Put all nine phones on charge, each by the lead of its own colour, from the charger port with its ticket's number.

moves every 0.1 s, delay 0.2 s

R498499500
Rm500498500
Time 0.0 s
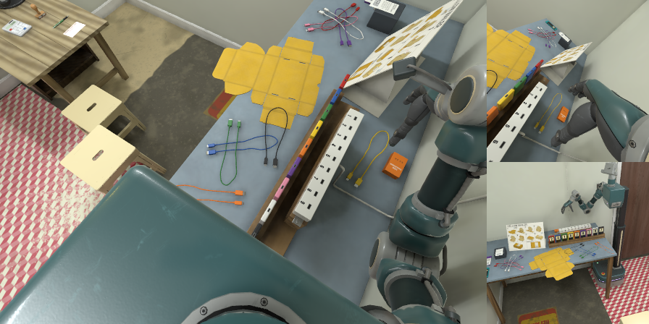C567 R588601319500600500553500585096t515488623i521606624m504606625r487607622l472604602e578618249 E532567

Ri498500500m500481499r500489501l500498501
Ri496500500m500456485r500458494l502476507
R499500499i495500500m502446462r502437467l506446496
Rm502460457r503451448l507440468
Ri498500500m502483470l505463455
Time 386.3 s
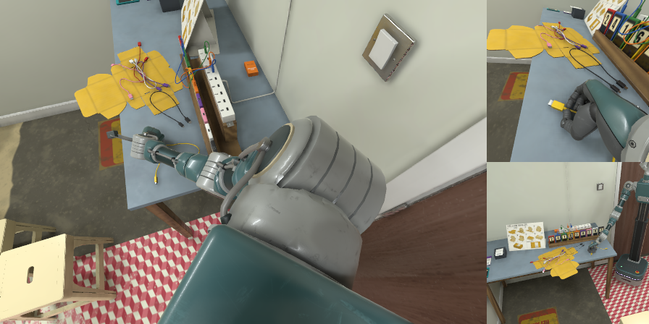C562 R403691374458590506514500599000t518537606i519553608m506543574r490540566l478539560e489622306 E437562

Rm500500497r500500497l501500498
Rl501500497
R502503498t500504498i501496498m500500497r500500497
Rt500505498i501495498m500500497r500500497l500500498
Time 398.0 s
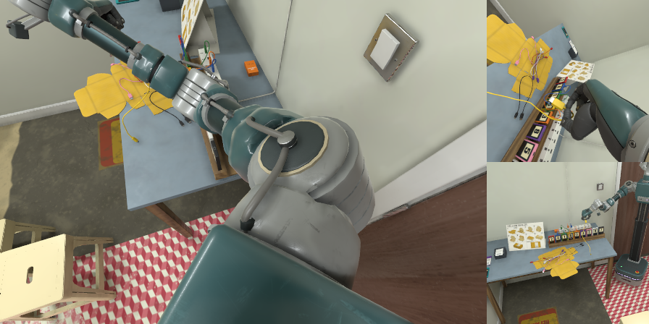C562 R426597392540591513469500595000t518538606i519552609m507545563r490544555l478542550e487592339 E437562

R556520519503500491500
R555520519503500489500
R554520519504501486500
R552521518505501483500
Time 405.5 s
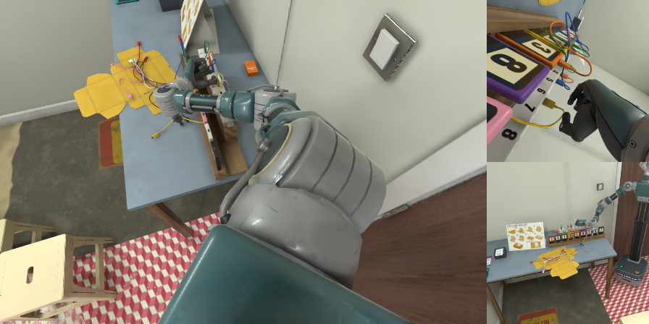C562 R474632411585525546453500588007t518531606i518563608m507544574r490540566l478539559e521601341 E437562

R492476494489500521500
R494481495490500519500
R495485496492500516500
R495488496493501513500
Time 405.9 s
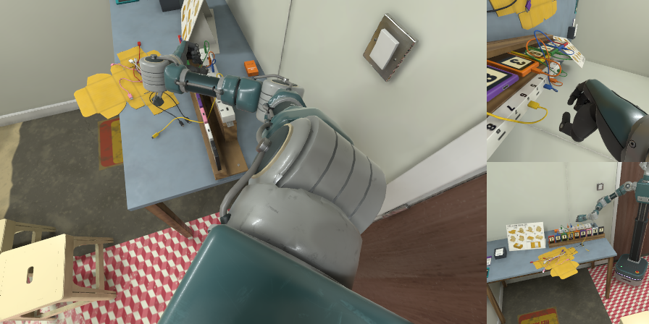C562 R469623409574554540453500588007t518531606i518563608m507544574r490540566l478539559e524597343 E437562

R497493497496501508500
hold
hold
hold
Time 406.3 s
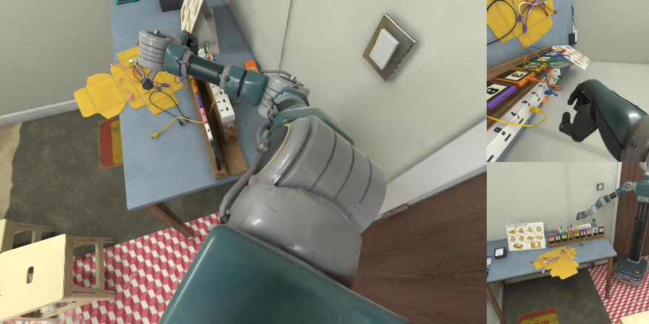C562 R467619408564568534453500588007t518531606i518563608m507544574r490540566l478539559e525597343 E437562

hold
hold
R502499498
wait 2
R500500499
hold
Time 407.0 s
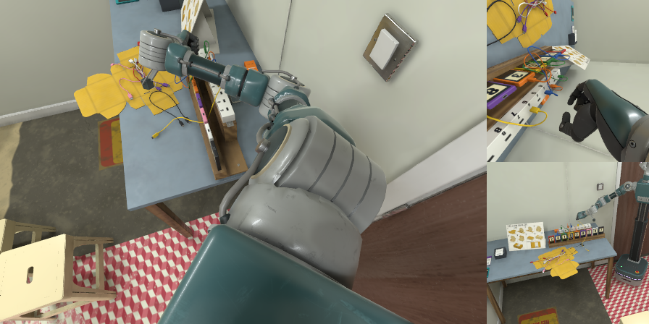C562 R467619408565568534453500588007t518531606i518563608m507544574r490540566l478539559e525597343 E437562

B501500501
B505503510
B511508527
B517514546
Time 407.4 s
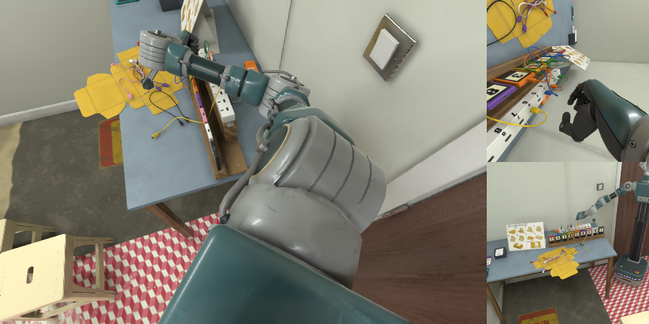C562 R467620408565568534453500588007t518531606i518563608m507544574r490540566l478539559e524597343 E437562

R496499497 B521519559
B523521564
B523520560
B519516550
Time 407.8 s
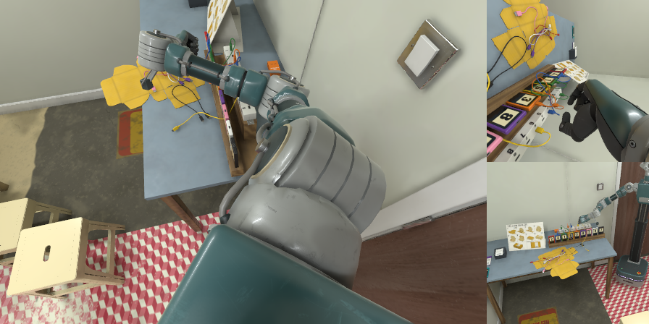C562 R466620407564568534453500588007t518531606i518563608m507544574r490540566l478539559e524597342 E437562

B512511533
B504504514
hold
hold
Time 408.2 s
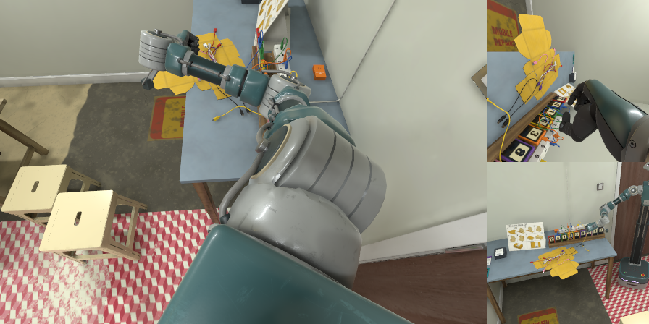C562 R468620408565568534453500588007t518531606i518563608m507544574r490540566l478539559e527597343 E437562

hold
hold
hold
hold
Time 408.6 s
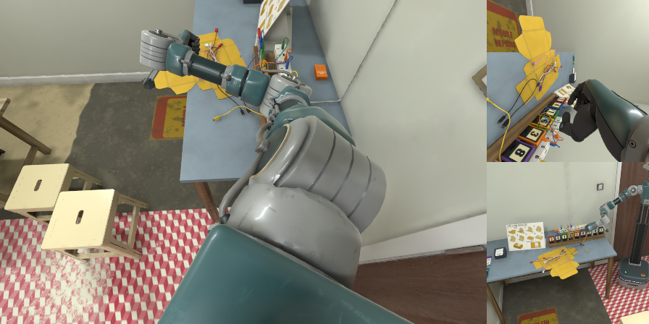C562 R467620408565568534453500588007t518531606i518563608m507544574r490540566l478539559e524597343 E437562

hold
hold
R503504498497499506500
R505509498493498512500
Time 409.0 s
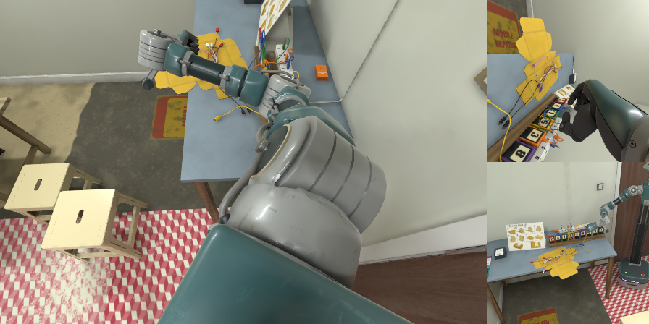C562 R467620408565568534453500588007t518531606i518563608m507544574r490540566l478539559e525597343 E437562

R508516498490497518500
R511523499488497522500
R515534498487496524500
R517542498487496524500
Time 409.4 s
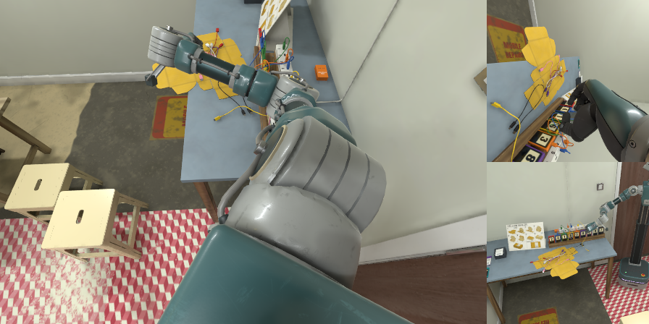C562 R469625407549582528450501587007t518531606i518563608m507544574r490540566l478539559e535598341 E437562

R518549497487497522500
R518551498487497521500
R518552498487496521500
R518550498487496521500
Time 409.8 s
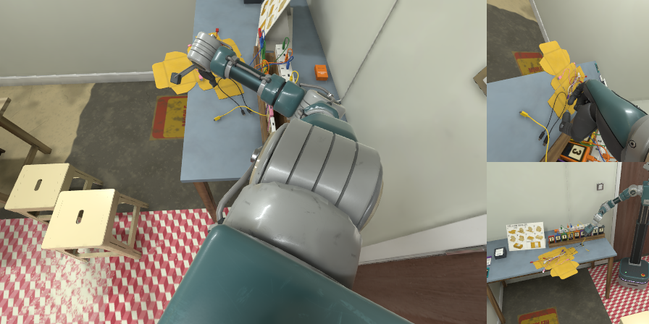C562 R474644407519598511446501584007t518531606i518563608m507544574r490540566l478539559e547604332 E437562

R517547499487497521500
R515543499487497520500
R510538499489498517500
R506535499491498513500
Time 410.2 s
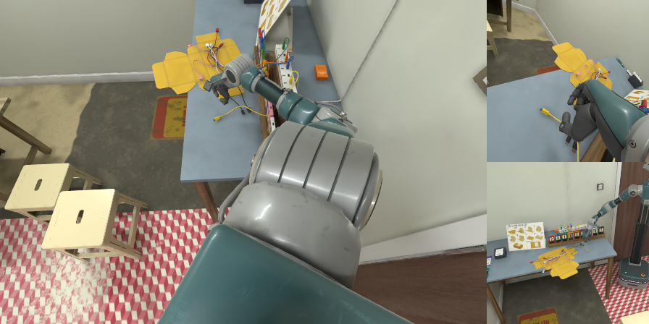C562 R480665406489599492441500581007t518531606i518563608m507544574r490540566l478539559e551608326 E437562

R502530497494499508500
R500524497497499504500
R499513497
hold
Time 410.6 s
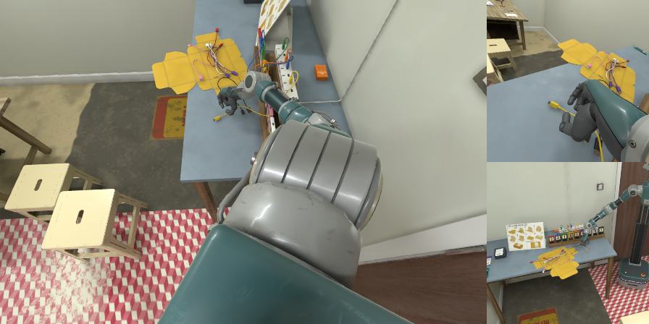C562 R481678405474594480439500579007t518531606i518563608m507544574r490540566l478539559e545611325 E437562

hold
hold
hold
hold
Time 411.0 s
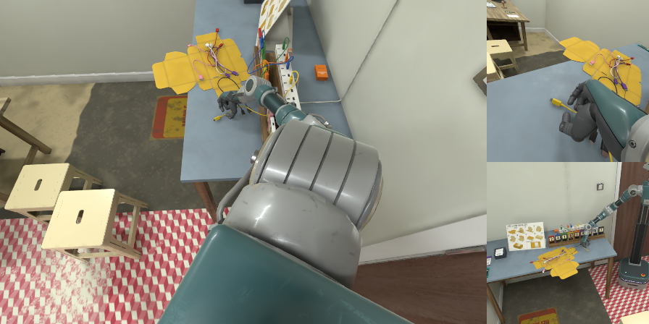C562 R481682405473594479439500579007t518531606i518563608m507544574r490540566l478539559e542612325 E437562

hold
R501498499
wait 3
R495504501500501501500
R489510503500502501500
R487516504500502500500
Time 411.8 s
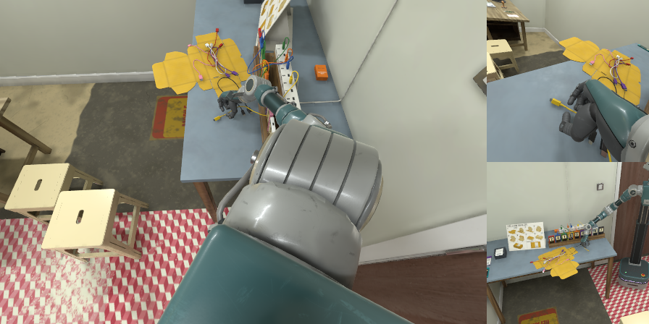C562 R481682406473594479439500579007t518531606i518563608m507544574r490540566l478539559e541612326 E437562

R490518503500502500500
R495516501
R499513499501501500500
R500507498
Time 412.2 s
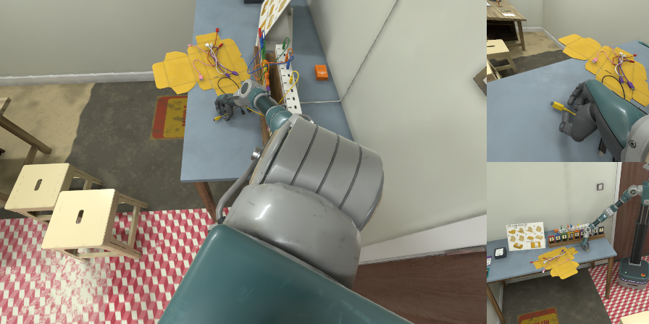C562 R477690408472594479441500581007t518531606i518563608m507544574r490540566l478539559e532613328 E437562

hold
Rt499504501i500495501
hold
hold
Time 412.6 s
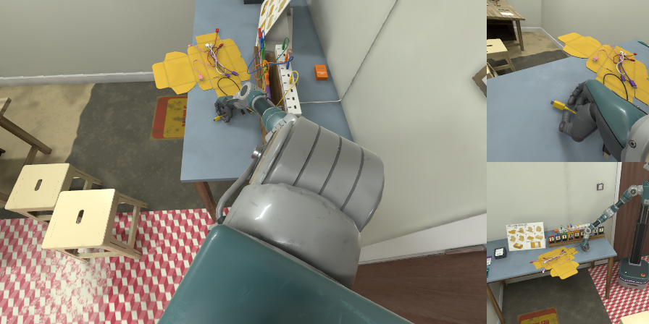C562 R476691408471594480441499581006t518531606i518562608m507544574r490540566l478539559e530613328 E437562

Rt500503500i501495500
Ri501495500
Rt500502500i501495500
Rt499502501i500495500
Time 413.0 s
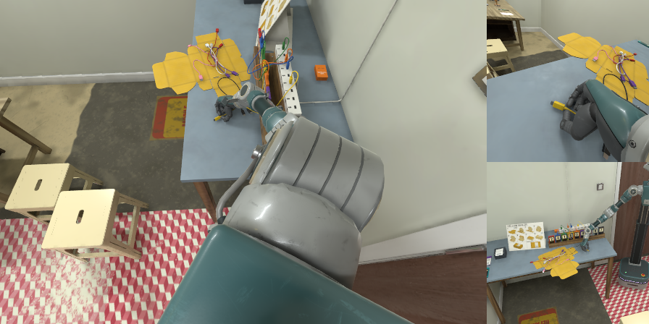C562 R476691408471594480442499581000t518535606i519556608m507544574r490540566l478539559e530613328 E437562

Rt499503500i499500500
Rt499501499i500498499
Rt500504498i501495497m500500497r500500498l501500498
Rt501507496i502491495r500500497
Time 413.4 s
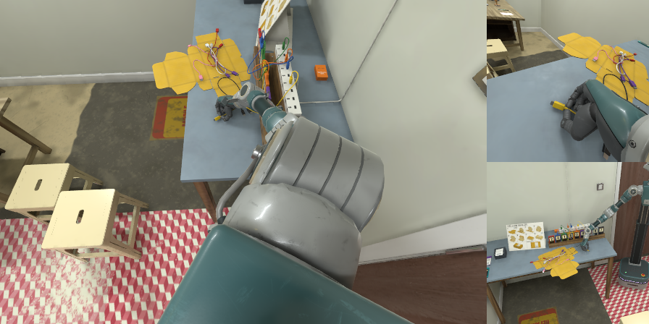C562 R476691408471594480441499581000t518537606i519554608m507544574r490540566l478539559e530613328 E437562

Rm500500497r500500497l501500497
Rt500507497m500500497r500500497
Rm500500497r500500497l501500497
Rm500500497r500500497
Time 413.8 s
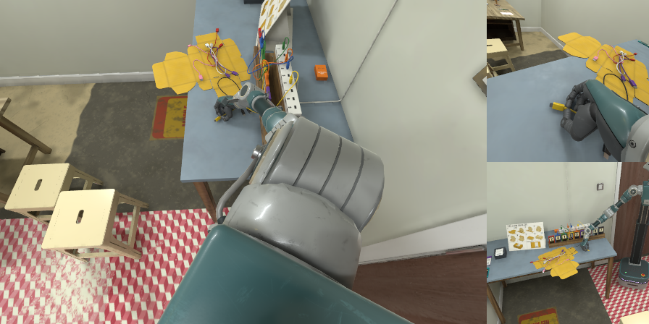C562 R476691408472594480442499581000t518537605i521552607m507544570r490540563l479539556e530613328 E437562

hold
Rm500500497r500500497l500500498
R501494497
R501483497m500500497l500501498
R501468498501500499500i499494497m500500497r499501498
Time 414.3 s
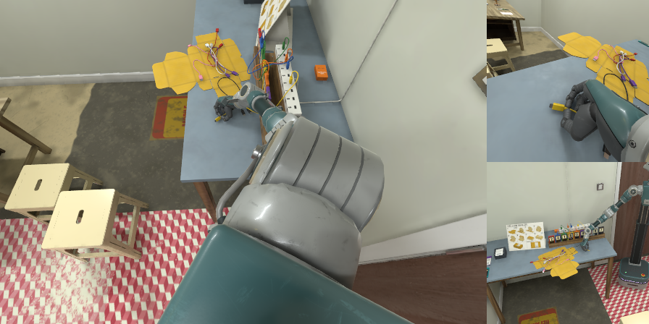C562 R476691408472594480441499581000t518537605i521552607m507544566r491540559l479539553e531614328 E437562

R500457498501500498500t500504499i498496498l500501499
R500449498502500498500t500503499m500501499r500502499l500501499
R500443498502500498500t501505498
R500439498502500497500i501494497l500501500
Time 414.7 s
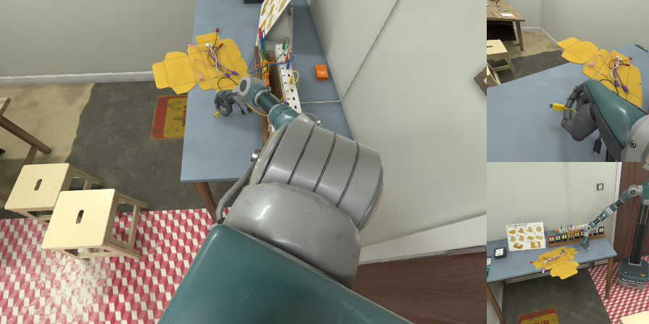C562 R477681408473595481441500581000t517537605i519552607m507544563r490540557l479540552e540612327 E437562

R499437498502500497500t501507497i501493496r499501499l500501500
R499440498502499497500t501508497r499501499
R500444498501499497500t501509496i502492495
R500450498501500497500
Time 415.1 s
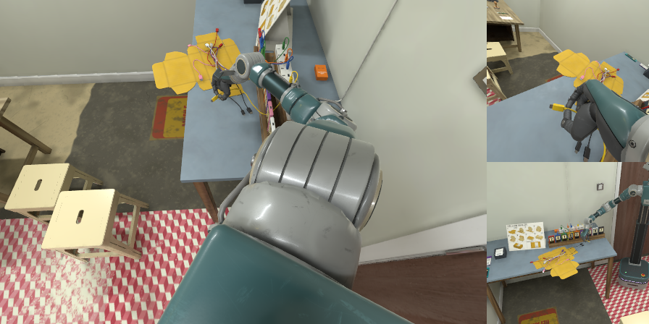C562 R476653407478596485442499581000t517537606i519552608m507545563r490542556l478542551e553602330 E437562

R500456498501500498500
R500463498501500498500
R500469499501500498500t501506498i501494497
R500479498t501503499i501496498
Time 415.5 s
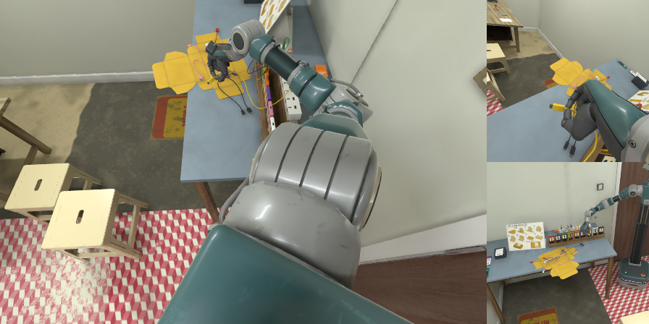C562 R476633407481597487441500581000t517538606i519552608m507545563r490543556l478542551e557595334 E437562

R500490498
Rt501504498m500500501r500500501
Rl500500501
hold
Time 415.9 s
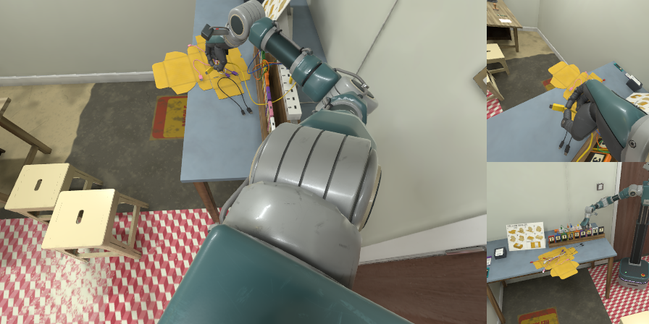C562 R476626407483598488442500581000t517537606i519552608m507545563r490543556l478542551e557592335 E437562

hold
hold
hold
R501500498
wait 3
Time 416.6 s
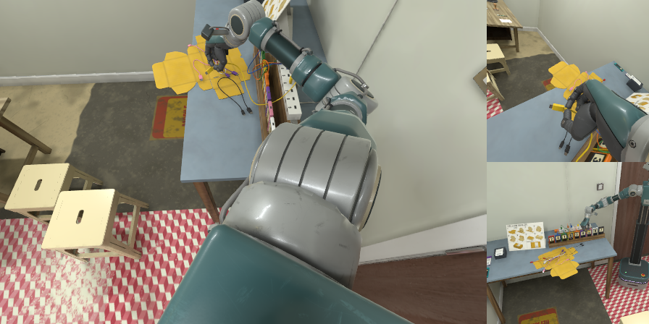C562 R477627407483598487442500581000t517537606i519552608m507545564r490543557l478542552e557593335 E437562

B501500499
B506502494
B513505487
B520508479
B527510473
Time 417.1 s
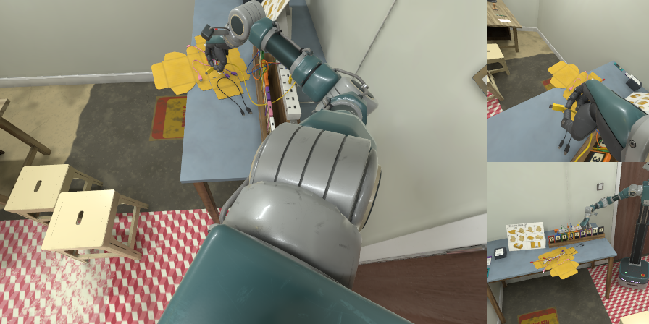C562 R476627407483598487442500581000t517537606i519552608m507545564r490543557l478542552e556593335 E437562

B534512467
B540514461
B545516455
B549518450
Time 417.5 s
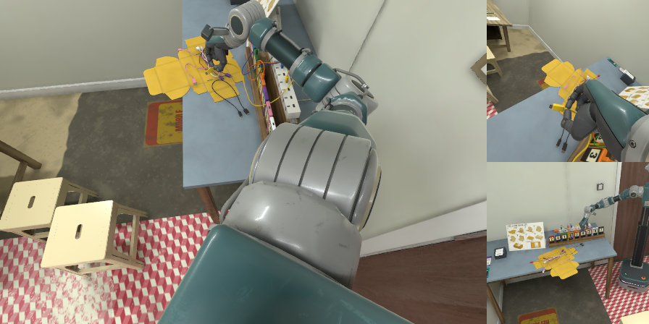C562 R476627407483598488442500581000t517537606i519552608m507545564r490543557l478542552e557593335 E437562

B553519446
B557519443
B560520440
B561520439
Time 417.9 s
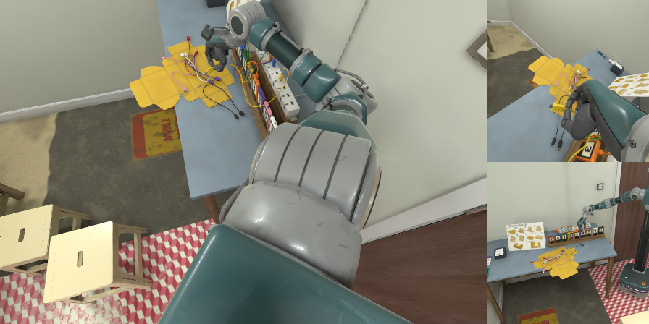C562 R476627407483598488442500581000t517537606i519552608m507545564r490543557l478542552e557593336 E437562

B562521438
B563521437
B562521437
B561520439
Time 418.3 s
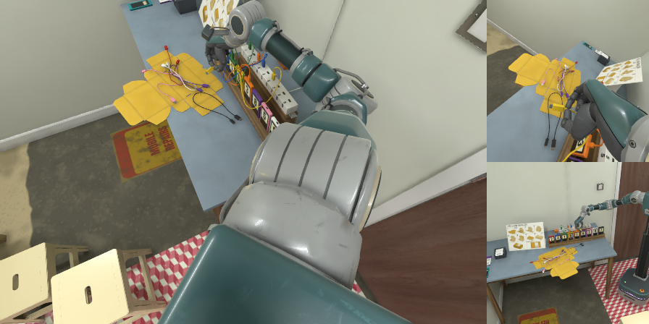C562 R477627407483598487442500581000t517537606i519552608m507545564r490543557l478542552e558593336 E437562

B558519442
B555518444
B551518448
B547517452
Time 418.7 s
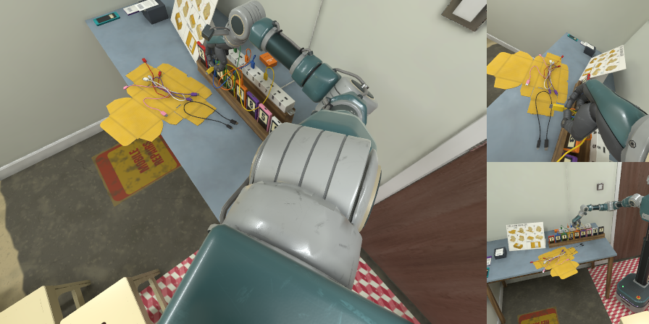C562 R477627407483598487442500581000t517537606i519552608m507545564r490543557l478542552e558593336 E437562

B542515458
B537513463
B531511470
B524509476
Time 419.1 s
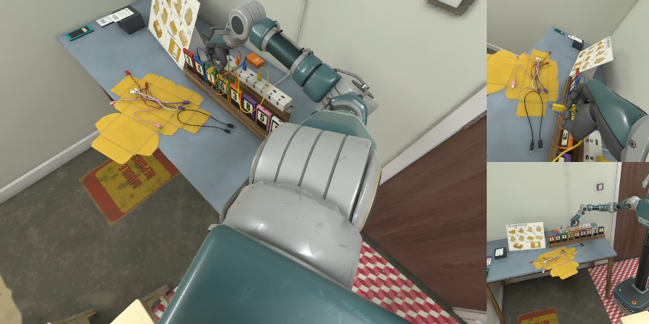C562 R477627407483598487441500581000t517537606i519552608m507545564r490543557l478542552e558593335 E437562

B517506483
B510504489
hold
hold
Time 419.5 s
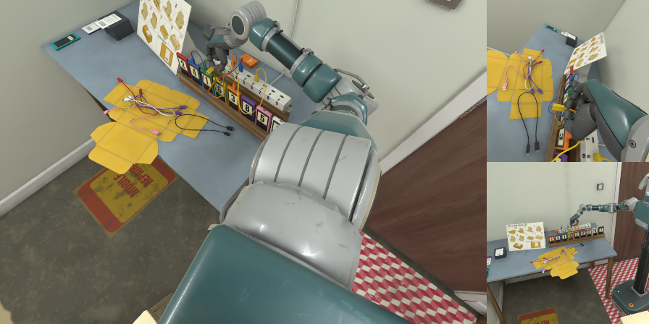C562 R477627407483598487442500581000t517537606i519552608m507545564r490543557l478542552e558593335 E437562

hold
hold
hold
R500500498
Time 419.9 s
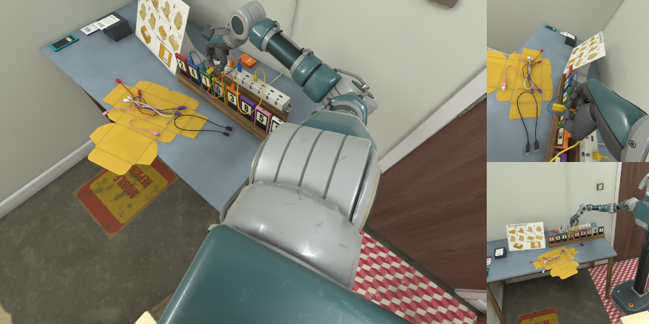C562 R476627407483598487442500581000t517537606i519552608m507545564r490543557l478542552e557593335 E437562

R500505498e499506500
R501514498e499514500
R501522498e499521500
R501526498e499523500
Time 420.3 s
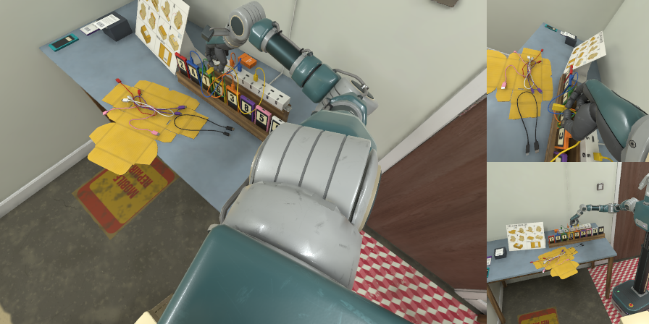C562 R477627407483598488442500581000t517537606i519552608m507545564r490543557l478542552e557593335 E437562

R500524499e499522500
R500520499e499521501
R500517498e499521501
R500514498e500519501
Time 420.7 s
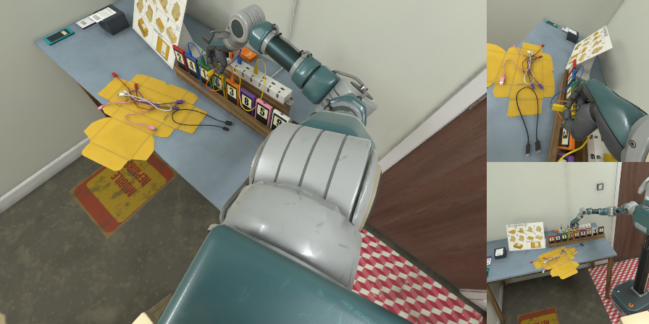C562 R477629407483598487441500581000t517537606i519552608m507545564r490543557l478542552e557593335 E437562

R501508498e500513502
hold
hold
hold
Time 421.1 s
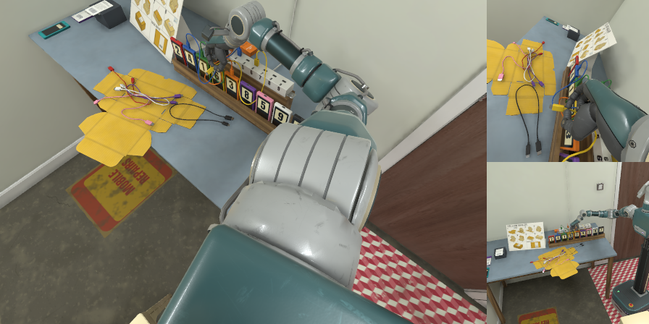C562 R477626407483598487442500581000t517537606i519552608m507545564r490543557l478542552e557592335 E437562

hold
R499497499503501496500
R499494499507502490500t501506497i501493496l501499500
R498490498511503484500t501508496i501492495
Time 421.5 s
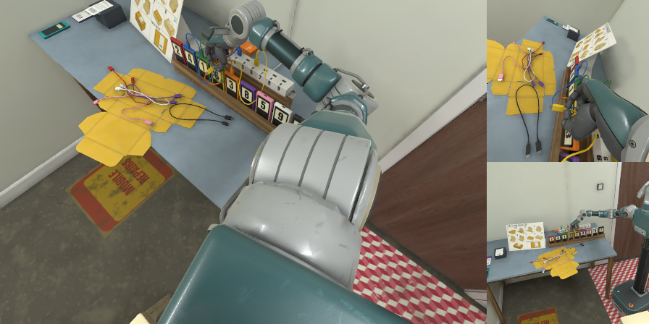C562 R477626407485598489442500581000t517537606i519552608m507545564r490543557l478542552e557592336 E437562

R497489497514505480500m500500499r500500499l500500499
R495486498517506476500t501509495i502491494
R495484500519507473500t501508496i502492495r500501499
R497483503519509472500t501510495i502491494e473481521
